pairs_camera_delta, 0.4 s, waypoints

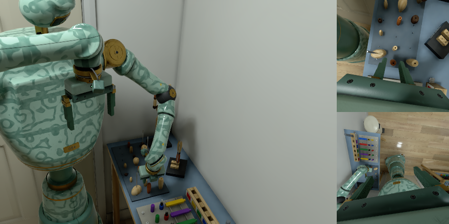R -208 15 791, -7 85 52, -74 30 -60, 110. L -93 319 1370, -20 60 78, 94 -11 32, 33. Base. Camera 1080, 7 -85 -51

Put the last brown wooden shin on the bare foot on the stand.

R: position x=+0 y=+0 z=+0 | L: position x=+1 y=+37 z=+24 rotation rx=-0.2 ry=-0.1 rz=-0.1 | base forward=+0 left=+0 turn_left=+0.0
